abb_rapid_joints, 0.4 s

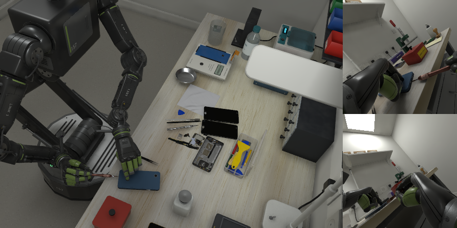R joints 1 55 -74 94 95 109 22, 323 -363 758, 98 13 12, 4 -85 53, 0, tips 20 48 119, 21 60 127, 4 51 123, -9 40 66, -22 39 59. L joints 47 -15 -85 64 -22 -32 74, 453 -325 767, 40 -47 -79, -53 58 -62, 0, tips 22 -44 80, 17 -49 125, 6 -43 74, -10 -40 66, -22 -39 60. Torso joints 337. Camera 715 -805 1783, -17 62 -77, 92 37 9
T_ROB_R: MoveAbsJ [0.6,54.9,-74.0,93.6,94.8,109.1,22.4], vmax, fine, tool0;
T_ROB_R: g_MoveTo 0.0;
T_ROB_R: Set_thumb [19.6,48.0,119.5];
T_ROB_R: Set_index [21.0,60.2,126.7];
T_ROB_R: Set_middle [4.2,51.1,122.6];
T_ROB_R: Set_ring [-9.5,40.0,65.9];
T_ROB_R: Set_little [-21.6,39.0,59.3];
T_ROB_L: MoveAbsJ [46.8,-14.6,-84.6,64.4,-22.4,-31.6,73.9], vmax, fine, tool0;
T_ROB_L: g_MoveTo 0.0;
T_ROB_L: Set_thumb [21.5,-44.2,80.2];
T_ROB_L: Set_index [17.0,-48.5,124.7];
T_ROB_L: Set_middle [6.0,-43.4,74.4];
T_ROB_L: Set_ring [-10.1,-40.0,66.3];
T_ROB_L: Set_little [-22.2,-38.6,59.7];
Set_torso [337.2];

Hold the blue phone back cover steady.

T_ROB_R: MoveAbsJ [2.7,52.5,-74.3,82.4,85.6,111.6,17.7], vmax, fine, tool0;
T_ROB_R: Set_thumb [16.7,60.5,113.6];
T_ROB_R: Set_index [19.8,47.1,122.1];
T_ROB_R: Set_middle [4.9,45.5,119.9];
T_ROB_R: Set_ring [-9.6,40.0,65.8];
T_ROB_R: Set_little [-21.5,38.9,59.3];
T_ROB_L: MoveAbsJ [46.0,-15.0,-85.2,62.0,-22.5,-30.9,74.1], vmax, fine, tool0;
T_ROB_L: Set_thumb [21.5,-44.2,80.1];
T_ROB_L: Set_index [23.0,-23.6,111.7];
T_ROB_L: Set_middle [5.7,-43.7,74.4];
T_ROB_L: Set_ring [-10.0,-40.3,67.0];
T_ROB_L: Set_little [-21.7,-38.6,60.3];
